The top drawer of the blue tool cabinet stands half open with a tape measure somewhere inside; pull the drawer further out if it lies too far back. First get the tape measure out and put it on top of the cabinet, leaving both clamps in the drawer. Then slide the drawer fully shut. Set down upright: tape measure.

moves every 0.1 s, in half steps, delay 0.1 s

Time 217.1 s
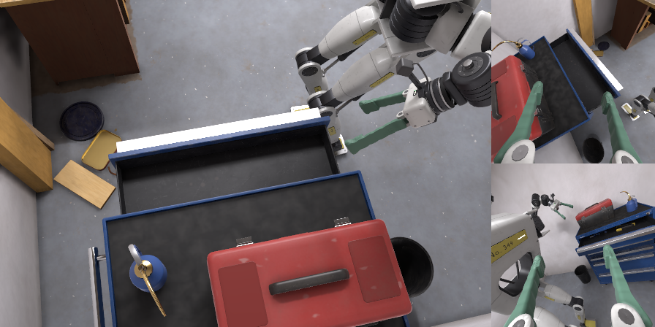C568 R493733503549510414416531455124e508747620 L570722358434575500539535585124e686699369

hold
R500494500 L500496500
R500482500e501476504 L500484500e508474510
R500466500e503454508 L502468499e513452515
R501452502499500503500e504442507 L503454501501500502500e515442514
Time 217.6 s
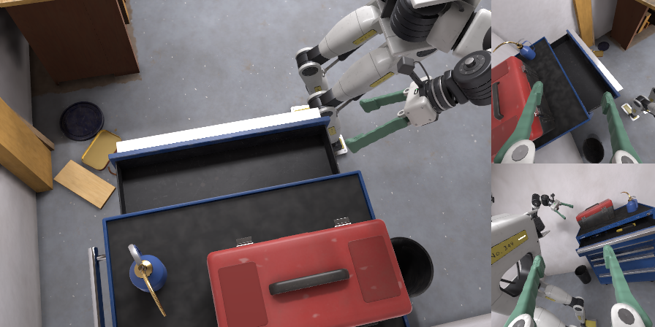C568 R493729503549510414416531455124e508742621 L570718358434575500539535585124e688693371

R503446501e503440503 L501446502e511440509
R500444500e503438503 L502446499e510440505
R500454500e505442503 L502454499e509446501
R500458500e507446502 L500458500499500503500e508452497
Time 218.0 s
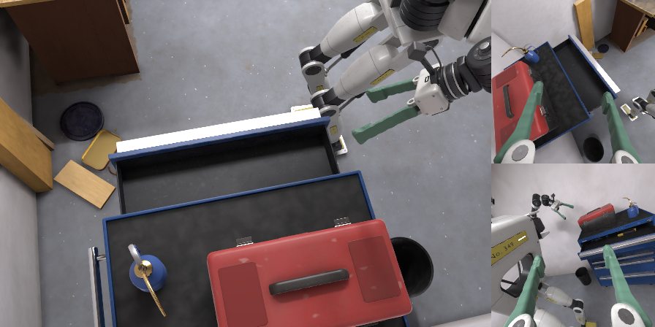C568 R493718503550510414416530455124e509730622 L570707359433574500538535585124e690681372

R500458500501500502500e508444499 L500458500e509452495
R500456500e508438499 L500456500e508446493
R502456499e509436501 L500458500e508444491
R500460500e511438501 L500460500e507446489
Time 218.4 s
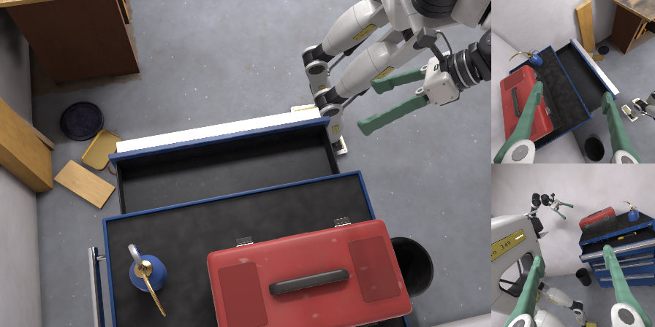C568 R493708503550510414416529455124e511717622 L570698359432574500538536585124e691669371

R500464500e513440500 L500462500e506444487
R500468500e514438497 L500466500499500498500e506442485
R499480498501500497500e514440497 L497476499e504444482
R497496499e510464499 L496492499501500497500e501458489
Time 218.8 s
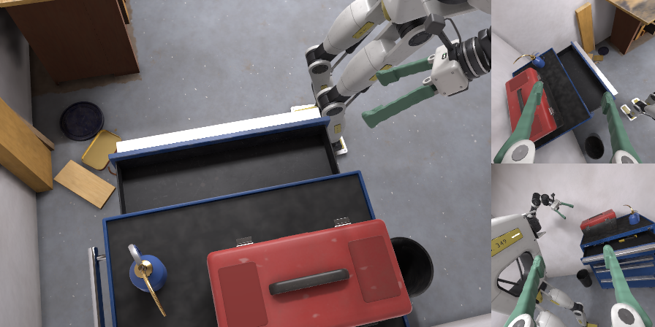C568 R493701503550510414416530455124e513703621 L570690359433574500539536585124e693657367

R497506499501500497500e504490501
Re501504502
R498494501 L500496500
hold
